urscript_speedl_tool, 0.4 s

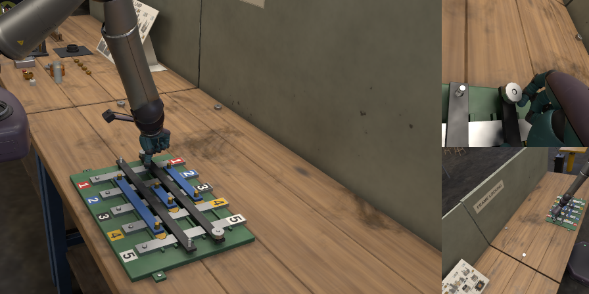R -167 665 1212, 0 100 0, 2 0 100, 35, tips 16 10 114, 15 76 113, 6 43 74, -10 40 66, -22 39 60. Base. Camera 702, 2 45 89, 100 -5 0

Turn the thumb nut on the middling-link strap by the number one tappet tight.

speedl(in_tool([0.064, -0.036, 0.000, 0.00, 0.00, 0.00]), a=5)
rq_move(161)
set_thumb([0.000, 0.000, 0.000])
set_index([0.001, 0.013, 0.004])
set_middle([0.000, 0.000, 0.000])
set_ring([0.000, 0.000, 0.000])
set_little([0.000, 0.000, 0.000])
set_base([0.000, 0.000, -0.004])
